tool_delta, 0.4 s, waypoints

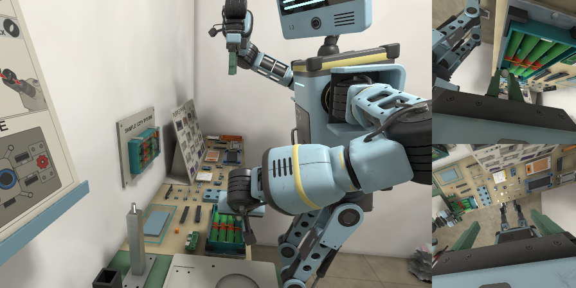R 63 12 921, 0 100 0, 14 0 99, 110. L 79 394 579, 6 75 66, -100 1 9, 17. Base. Camera 458, 1 31 95, 100 -3 0

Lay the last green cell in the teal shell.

R500500500 L509501509500500500483
